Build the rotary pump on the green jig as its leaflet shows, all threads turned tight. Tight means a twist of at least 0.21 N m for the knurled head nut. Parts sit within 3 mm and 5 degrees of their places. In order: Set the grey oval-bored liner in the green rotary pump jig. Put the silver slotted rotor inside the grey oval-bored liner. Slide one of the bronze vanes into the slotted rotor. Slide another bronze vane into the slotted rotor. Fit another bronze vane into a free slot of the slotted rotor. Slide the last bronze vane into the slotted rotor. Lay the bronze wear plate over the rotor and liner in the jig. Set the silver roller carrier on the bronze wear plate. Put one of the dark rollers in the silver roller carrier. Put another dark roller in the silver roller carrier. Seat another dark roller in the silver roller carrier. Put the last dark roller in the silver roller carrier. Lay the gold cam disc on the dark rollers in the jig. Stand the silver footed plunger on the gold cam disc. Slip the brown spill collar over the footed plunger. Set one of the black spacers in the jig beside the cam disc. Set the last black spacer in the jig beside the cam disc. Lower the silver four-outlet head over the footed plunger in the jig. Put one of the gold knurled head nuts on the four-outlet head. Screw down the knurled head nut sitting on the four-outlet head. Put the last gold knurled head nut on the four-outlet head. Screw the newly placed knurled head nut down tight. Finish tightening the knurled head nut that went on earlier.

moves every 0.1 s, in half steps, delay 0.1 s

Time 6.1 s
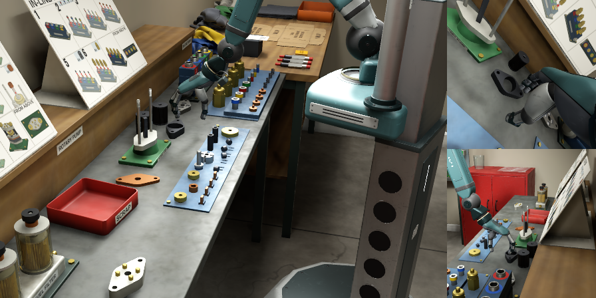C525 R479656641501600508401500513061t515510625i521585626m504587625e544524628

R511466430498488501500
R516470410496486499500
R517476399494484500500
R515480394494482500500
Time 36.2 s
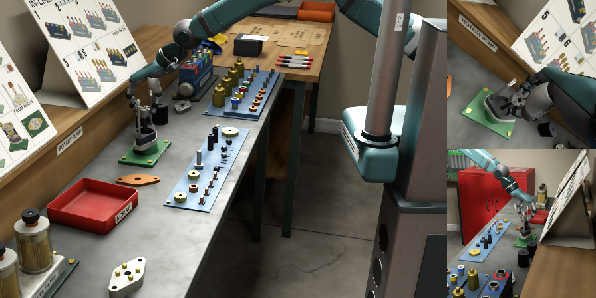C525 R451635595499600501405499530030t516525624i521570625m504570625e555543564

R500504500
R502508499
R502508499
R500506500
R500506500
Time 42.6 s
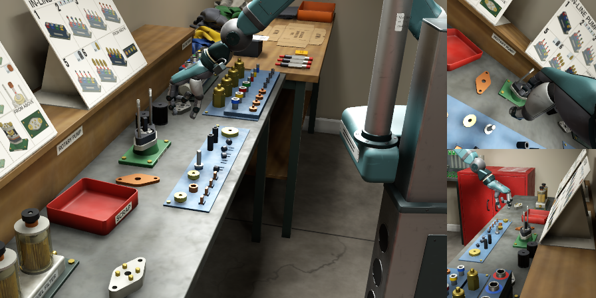C525 R480630573495600496405496532017t515524625i515570626m506543574e575520554

R563556428492500502500t500503500i500496500m499500500
R553562424490498501500t501505499i501493499m500500499
R536564421490498501500t501513497i502486496m500500497
R519566420490496503500t500502499i500497499m500500501
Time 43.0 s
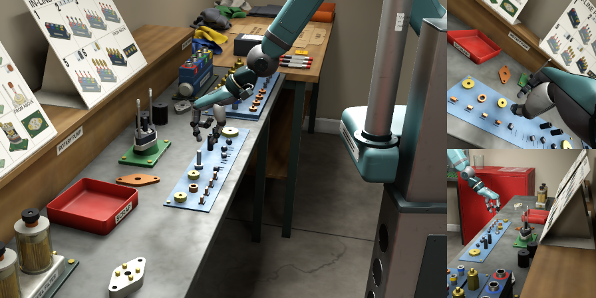C525 R494641559493599490405496531008t515530624i516562625m506543574e576518550

R504558428490496503500t499497501i499506501
R493548438492496502500
R488534451494496502500
R488524464496496501500
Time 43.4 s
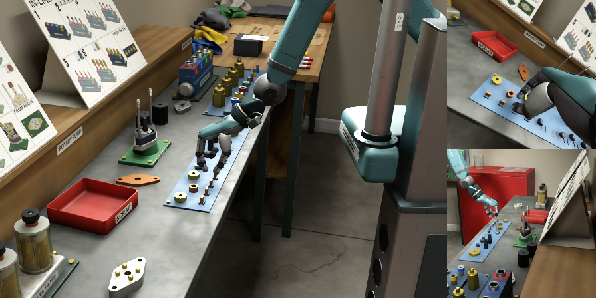C525 R496654544492598484404497529005t515532624i516561625m506543575e568524545

R493512481
hold
hold
hold
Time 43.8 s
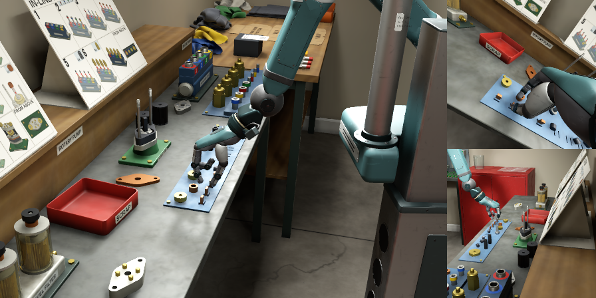C525 R494657539491598482404497528007t515531624i516562625m506543575e564527543

R500508500498502501500
R500518500
R500522500
R500518500
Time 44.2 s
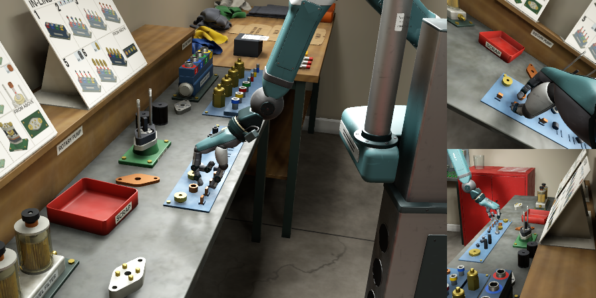C525 R494659539491598481404497528007t515531624i516562625m506543575e563528543

R500512500
R500508500
R500506500
hold
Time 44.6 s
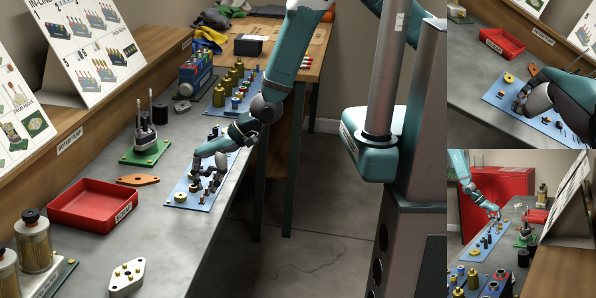C525 R494662539491598481404497528007t515531624i516562625m506543575e561530543

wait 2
Rt500502500m500500499
Rt501506499i501496499m500500497
Rt500504501i500497501m500500499
Rt500503501m500500501
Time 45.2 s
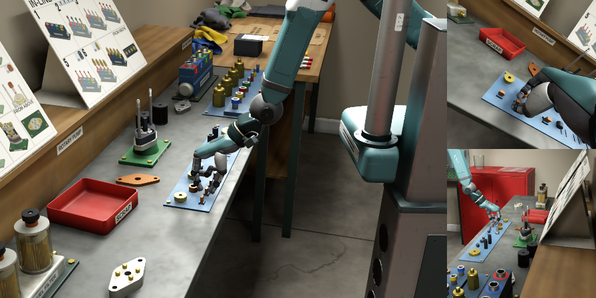C525 R494662539491598481404497528003t515534624i516560624m506544573e561531543

Rt500503501i500498501
Rt500505500i501495500
Rt500506500i501494500
Rt500506500i501494500
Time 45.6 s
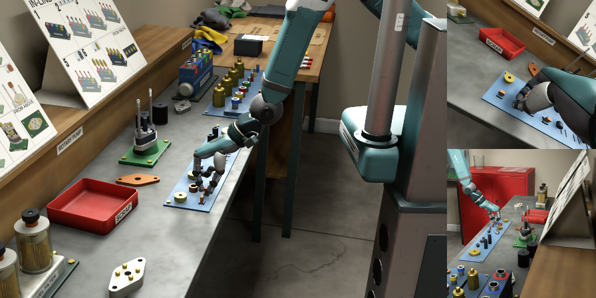C525 R494662539491598481404497528000t515538625i516557626m506544574e561531543

Rt500504498i500496498
Rt501508496i501492496m500500498
Rt501512495i502489495m500500497
Ri502490496m500500497
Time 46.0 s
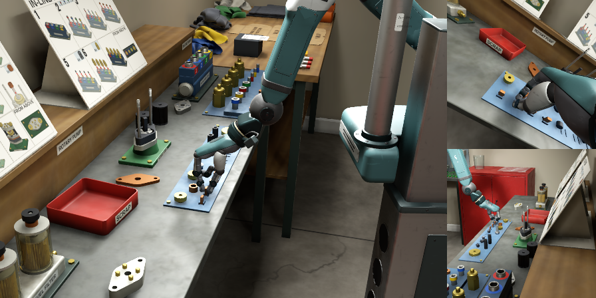C525 R494662539491598481404497528000t515539624i516555625m506544573e561531543

Rm500500497
Rm500500497
R500498500m500500497
R500496500
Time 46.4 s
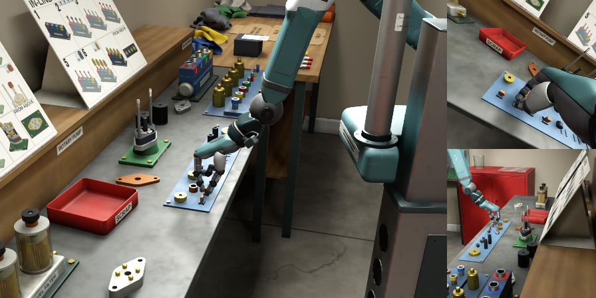C525 R494662539491598481404497528000t515539624i517555625m506544570e561531543

R500492500m500500497
R501486502
R501476502m500500497
R499464504
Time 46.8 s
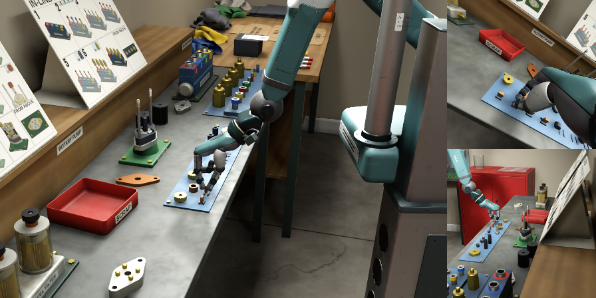C525 R494660539491598481404497528000t515539624i517555625m506544566e562530543

R491448513500502500500m500500497
R480438526500506500500
R466442547500510500500
R454454565500512500500
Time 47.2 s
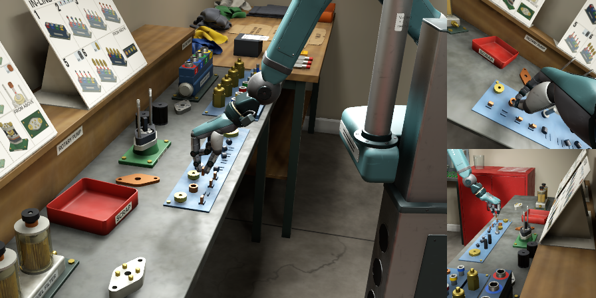C525 R491649543490598481405496531000t515539624i517555625m506544563e568524544

R447472576500514500500
R444486580500514500500
R444494582500514500500
R448496579500512500500
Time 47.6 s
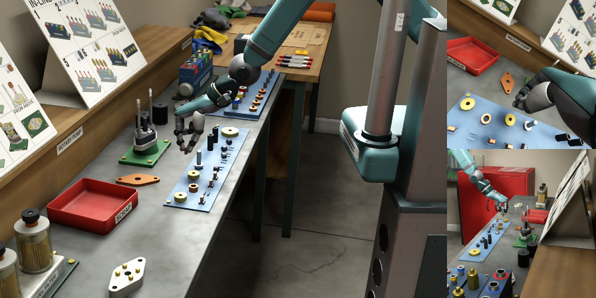C525 R480644558489598482409497541000t515539624i517555625m506544563e568524550

R455498569501510502500
R463498558501508502500
R471498544501506502500
R480498531500504500500
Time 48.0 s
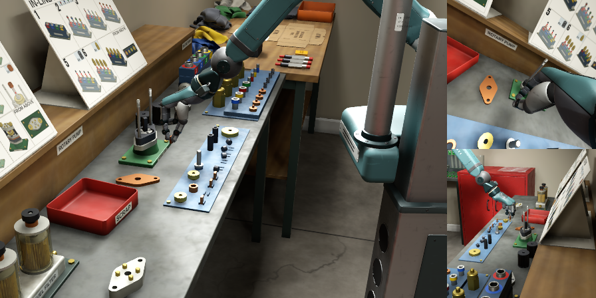C525 R470643572488598483412497547000t515539624i517555625m506544563e564529555

R490500517
hold
R502500501501500502500t502511496m500501499
R502498501
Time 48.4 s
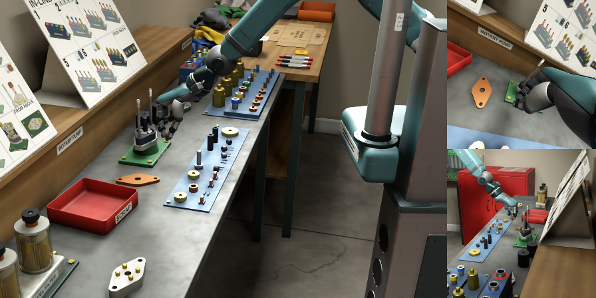C525 R468643575488598484412497548000t515539624i517555625m506544563e562531557

hold
hold
hold
B500500496
B500500485
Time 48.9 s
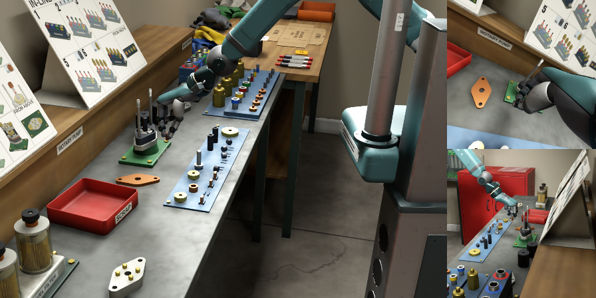C525 R468643575487598484413496548000t516540624i517555625m506545562e562531557

R500500500 B500500469
R501500502 B500500452
R503500503 B500500440
B500500432
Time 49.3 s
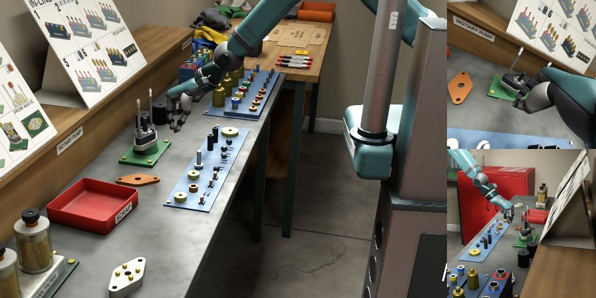C525 R474643591485598485418496557000t516540624i517555625m506545562e565531562

B500500429
B500500428
B500500432
R500500500500500500500 B500500441
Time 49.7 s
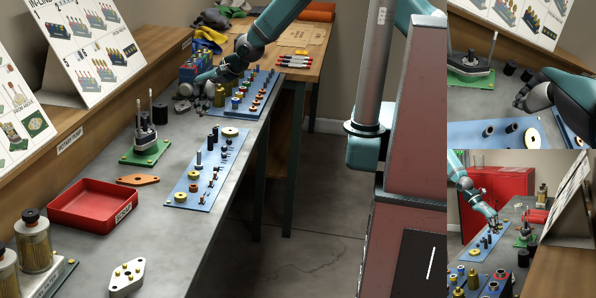C525 R490643620483598489431496573000t516540624i517555625m506545562e573531573

B500500454
B500500469
B500500485
R498498499 B496500496
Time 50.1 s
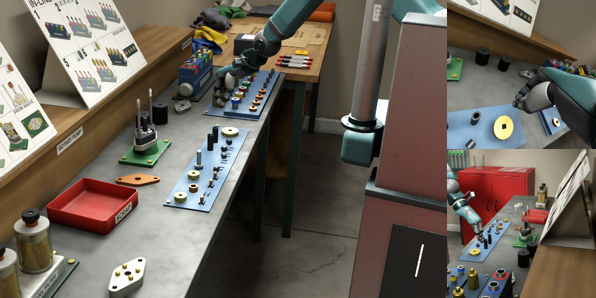C525 R503643636481598491441496581000t516540624i517555625m506545562e581531580

B487500499
B475500498
B463500496
R501500498 B453500494
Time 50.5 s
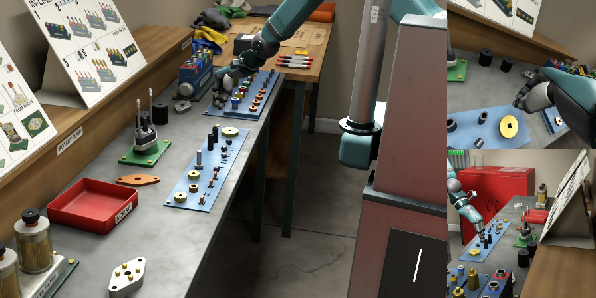C525 R500643630481598491441497581000t516540624i517555625m506545562e579531575

B445500492
Rt503510497 B440501491
B435501490
B432501491
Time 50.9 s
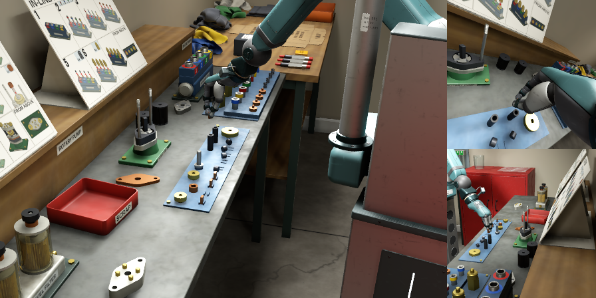C525 R495643614481598491443496582000t516539624i517555625m506545562e571531556

B431500492
B433500492
B437501491
B443501491
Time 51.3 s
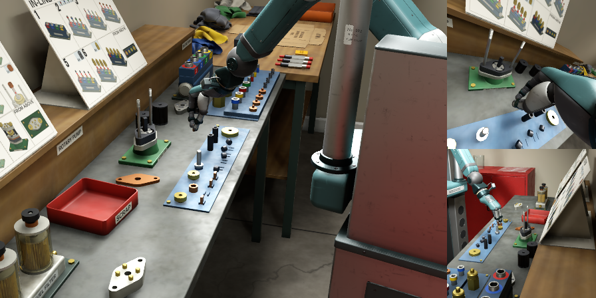C525 R484643588481598492445496584000t516539624i517555625m506545562e560531531

B450500494
B459500496
B469500495
B481500496
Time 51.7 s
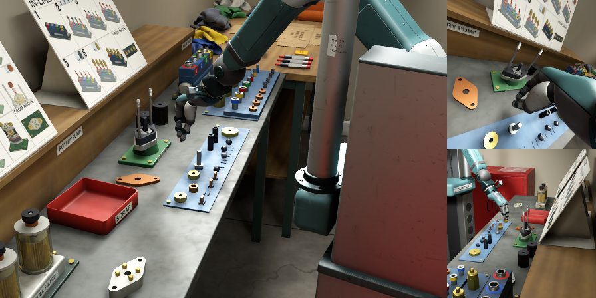C525 R477643574481598492447496585000t516539624i517555625m506545562e551531513

B492500499
hold
hold
hold
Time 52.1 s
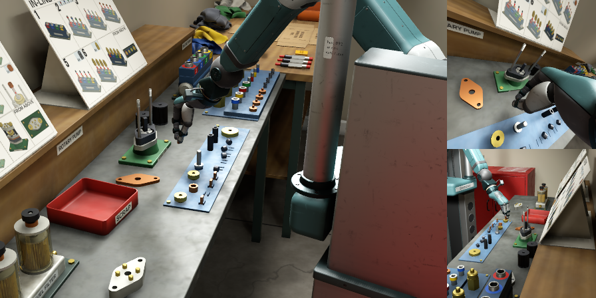C525 R476643571481598492447496585000t516539624i517555625m506545562e549531509

hold
R495484504
R489468512
R473456522
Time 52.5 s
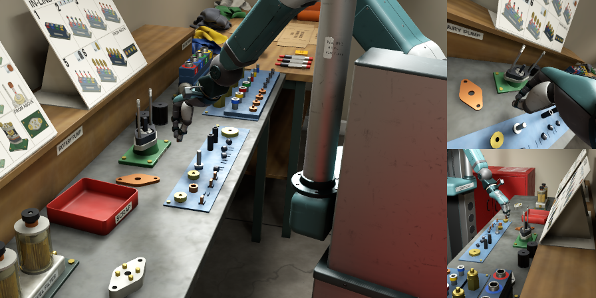C525 R475641571481598492447496585000t516539624i517555625m506545562e550531509

R460454534
R445454547
R435456556498500501500
R428466560
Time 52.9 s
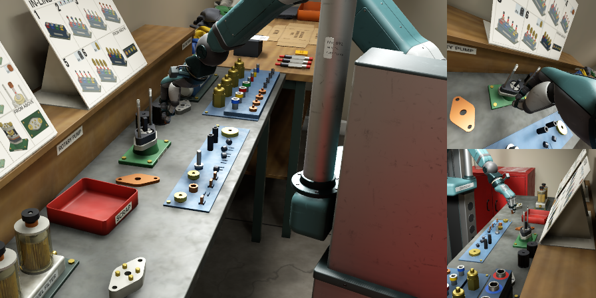C525 R467633578481598492447497585000t516539624i517555625m506545562e548533510

R426482561
R434514554t501511496
R448544544
R468562528
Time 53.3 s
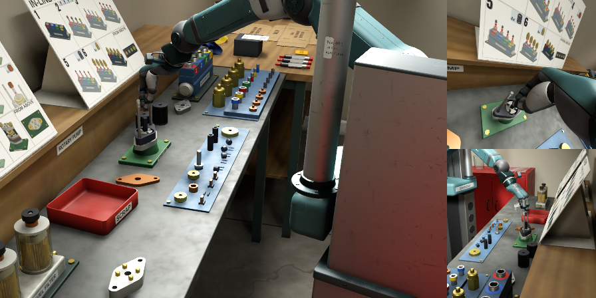C525 R451631591481598491447498585000t516539624i517555625m506545562e541547516

R485562513
R495550504
R500536500
R500518500
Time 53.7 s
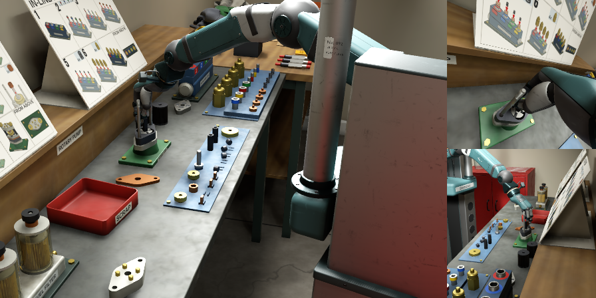C525 R448642593481598491447498585000t516539624i517555625m506545562e536559520

hold
R500500500
hold
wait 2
R502504501
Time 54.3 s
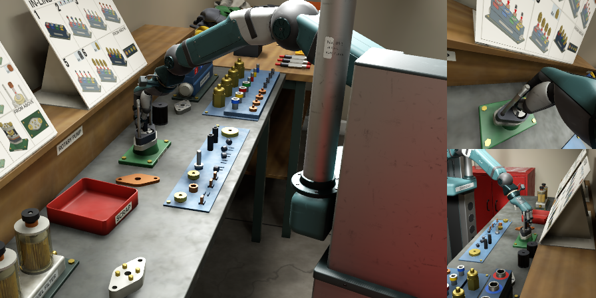C525 R448644593481598491447497585000t516539624i517555625m506545562e536560520

R502508501
R502510499
R500506500
R500504500
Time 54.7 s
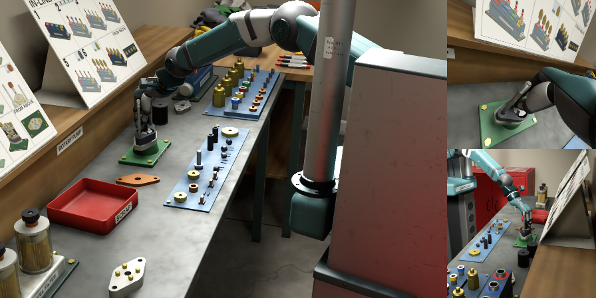C525 R448646593481598491447497585000t516539624i517555625m506545562e536561520

R500504500
R500506500
R502506499
hold
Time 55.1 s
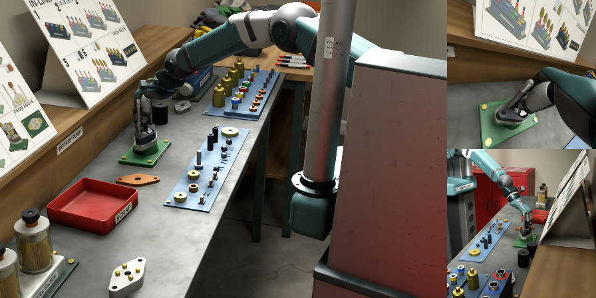C525 R448647593481598491447497585000t516539624i517555625m506545562e536562520

hold
hold
R500500500t500505498i500495498
Rt501500500i500499500
